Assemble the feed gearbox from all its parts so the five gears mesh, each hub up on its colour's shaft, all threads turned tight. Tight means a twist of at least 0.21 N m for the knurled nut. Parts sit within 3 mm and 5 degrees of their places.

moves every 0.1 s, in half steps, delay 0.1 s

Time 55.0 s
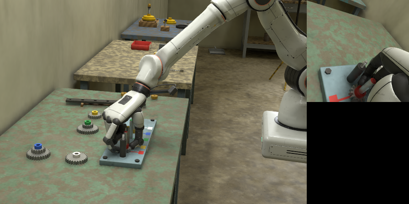C519 R483651577503600491422497438018t525539654i524594657m509564589r485561580l469560572e585526621

Rt500497500i500502500
R502490500t500497500i500502499
R502474500t499495500i499505499m500499505r500498503l500499502
R502452500t498497500i499504500m500498510r500499505l501497507
R502428500m500497511r501496507l501498505
R502412500m500499510r500498508l501498507
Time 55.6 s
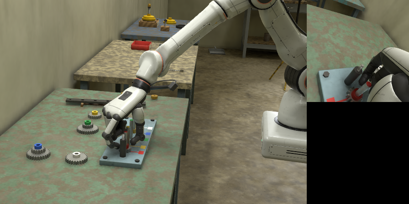C519 R483645577503600491422496438026t524534654i524599656m509563594r485559582l469558575e587524621

R502420504m500500506r500499507l501499506
R500440512m500501504r500500506
R489466538500504498500t500500501r500500503
R477480564500506500500r500500502l501500502
R467494588500506500500m500500501
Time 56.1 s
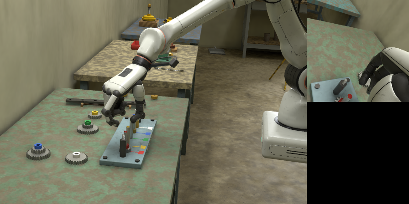C519 R482628580503600491421497439026t523533654i523600656m509562605r486557593l470556583e594519623

R465504596500506500500
R465510598500508500500
R465512598500508500500
R465514598500508500500
R465516600500510502500
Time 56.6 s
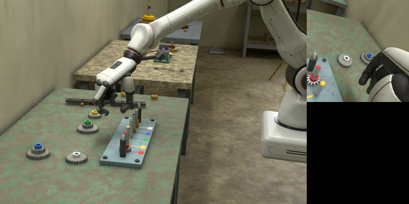C519 R472629605502600490417497444026t523533655i523600656m509562605r486557594l470556585e588523631

R465518598500510502500
R465520596502508502500
R465522596502508500500
R465522596500510500500
R465524596500510502500
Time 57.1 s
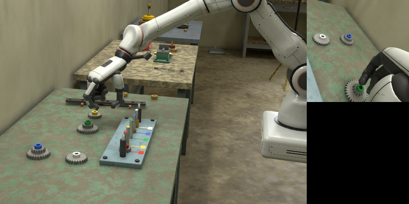C519 R461635632502599490413497451026t523533655i523600656m509562605r486557594l470556585e579531641

R465528596502508502500
R467530590502508502500
R469532582502508502500
R479530560
R487526536500504502500
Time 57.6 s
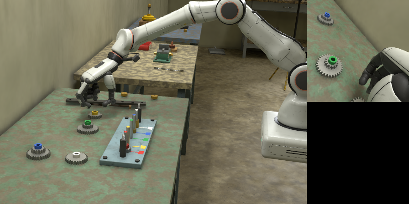C519 R452644657501599490409497458026t523533655i523600656m509562605r486557594l470556585e570543652

R494514516
hold
R502496498502500502500
hold
Rt501504500i501497500
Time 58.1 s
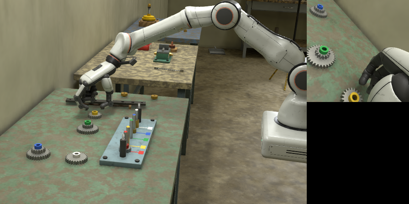C519 R450647662500599490409496459026t523533655i523600656m509562605r486557594l470556585e568547654

R502500500t501506500i501495500
R502502500
R502504500t500500499i499500500
R502508500502500502500t500503498i500496498m500500498r500500498l500500498
R502516500t500499500i500498500m500500501r500499500l500499500
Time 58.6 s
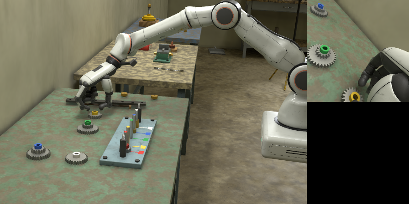C519 R450648662500600490409496459019t524539655i524596656m509562605r486557594l470556585e568547654

R502520498t500501500i500498500m500500499
R502518500t501506499i501494499m500500497r500500498l501500498
R502512500t500501500i500499500m500501500r500501500l501500500
Rt501504499i501495498m500500498r500501498l500501498
Rt500497502i500503501m500500503r500500502l500500502
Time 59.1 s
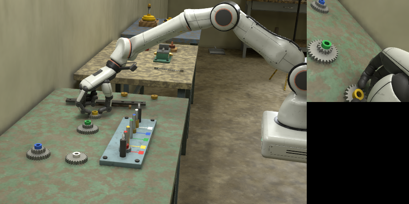C519 R450652662499600491409496459012t525542653i525591655m509562603r486557592l470555583e568549654

hold
Rt499496503
R504504500t500500502i500498501
Rt500507501i500491500
Rt500511501i501488500
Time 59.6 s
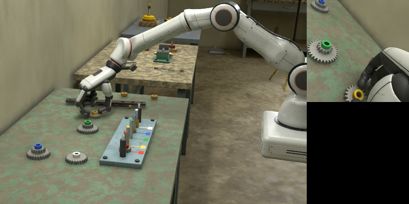C519 R449652662499600491409496459014t524542654i525593656m509562605r486557594l470555585e568549654

Ri501489500
Rt500498500i500499499l500500499
Rt501504496i502493495m500500496r500501496l501501497
Rt502511493i503488491m500499495r500500496l501501496
Rt502513494i503486492r500500496l501501496
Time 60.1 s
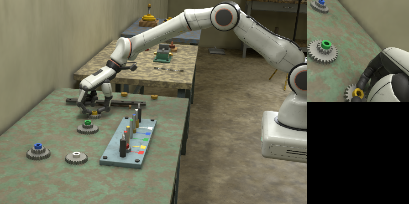C519 R450652662499600491409496459006t524547654i525586656m509562605r486557593l470556584e568549654

R504500498t501515495i502484493m500500495r500500496l501501496
R506482494t502515495m500500495r500500496
R510462484r500501496l501501497
R521440460500498500500m500500496r500501496l500501497
R531434436500496500500t502515493m500500496r500501496l500501497
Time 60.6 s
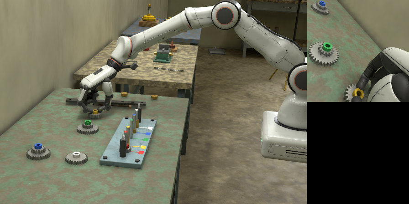C519 R450649660499600491409496459004t524547654i525585656m509561596r486557586l470557578e569546653

R539442421500496500500
R543452413500494500500m500501496r499501496l500501497
R543460409498494498500
R543464409498494498500
R545468407m500502498r500502499l500500499
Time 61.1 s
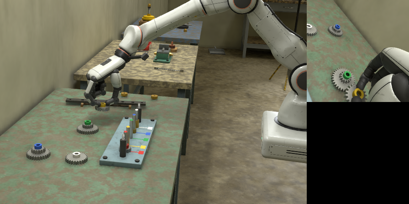C519 R460635639499600491410495456005t524547654i525585656m509562591r486559581l469559573e580530643

R547470407500494498500
R547474405500494498500
R545478407498494500500
R547480405498494500500
R547482405498494498500
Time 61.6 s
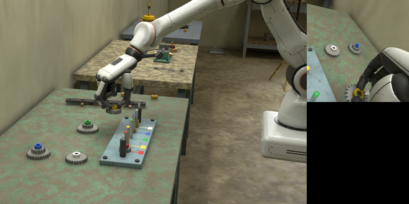C519 R472629613500600491413495451006t524547654i525585656m509564589r486560580l469559572e592520633

R545488407
R541496415498496500500
R533504438500496500500
R523510458
R512508482
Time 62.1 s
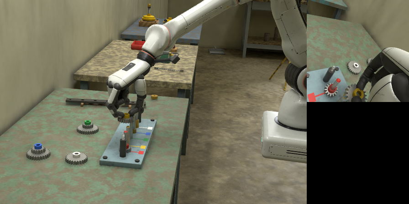C519 R483627589500600492415496448006t524547654i525585656m509564589r486560580l469559572e599516626

R504500496498498500500
hold
hold
R502498504
R504500504500502500500
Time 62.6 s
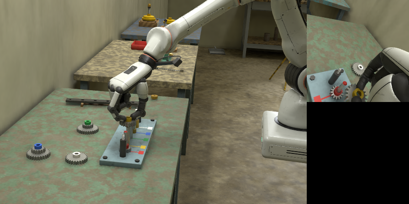C519 R484629587501600491415496447006t524547654i525585656m509564589r486560580l469559572e599516625

R504504506500502498500
R504506504
R502508502
R502508502
R502508502
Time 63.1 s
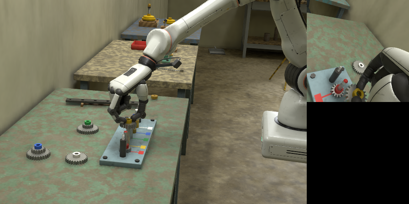C519 R484631587502600491415497448006t524547654i525585656m509564589r486560580l469559572e598517625

R504508502
R504508502
R502508502
R502508502
R502508502
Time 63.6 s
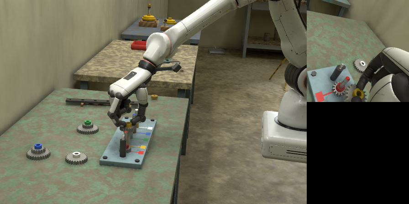C519 R484634587502600491415497448006t524547654i525585656m509564589r486560580l469559572e597517625

R504508502
R504508502500502502500
R502508502
R502508502500500500500
R502508502
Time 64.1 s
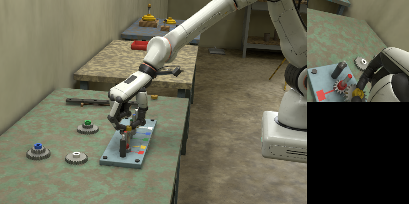C519 R485637587501600491414496449006t524547654i525585656m509564589r486560580l469559572e596518625

R502508502
R504508502
R504508502
R502508502
R502510502
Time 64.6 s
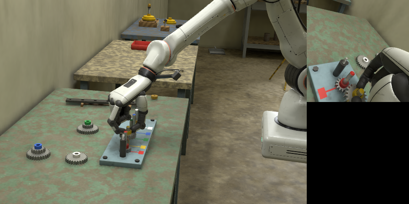C519 R485640587501600491414497448006t524547654i525585656m509564589r486560580l469559572e594519624

R502508502
R502506502
R502506502
R504508502
R504508502
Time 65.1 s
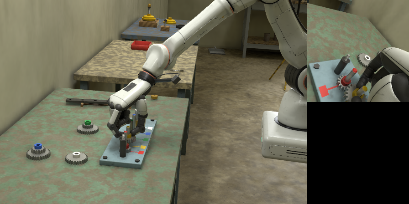C519 R484643587501600491414497448006t524547654i525585656m509564589r486560580l469559572e593520624

R502508502
R502510502
R502508502
R504508502
R504506502
